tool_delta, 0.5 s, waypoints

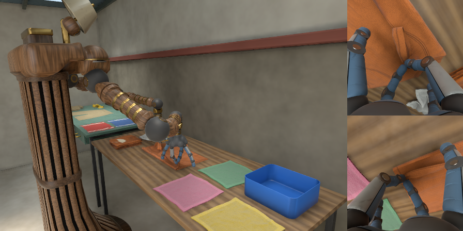R 2 600 1363, 0 100 0, 55 0 83, 0, tips 0 -11 178, 116 0 177, 0 6 174, -116 0 177. L -131 567 1695, 0 100 0, -82 0 -57, 0, tips 0 11 176, 115 0 177, 0 -7 173, -115 0 177. Base. Camera 649, -1 22 98, 100 4 0

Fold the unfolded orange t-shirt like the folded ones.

R497506506499500510500t500518488i500500500m500480486r500500500 L500485528501500500500t500486491i501500499m500517488r500500500 B500500500
